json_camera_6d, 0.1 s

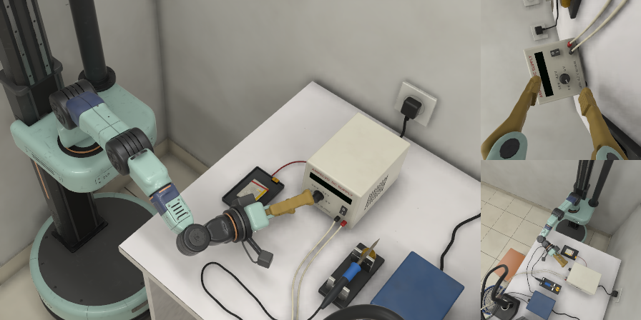R 108 84 1192, 86 -27 43, -36 27 89, 67. Camera 1050, 4 -62 -78
{"arm": {"position": [0.108, 0.084, 1.192], "rotation": [0.355, 0.924, -0.140, -0.360, 0.274, 0.892], "gripper": 0.067}}

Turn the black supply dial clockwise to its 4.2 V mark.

{"arm": {"position": [0.112, 0.084, 1.195], "rotation": [0.355, 0.924, -0.141, -0.361, 0.275, 0.891], "gripper": 0.036}}
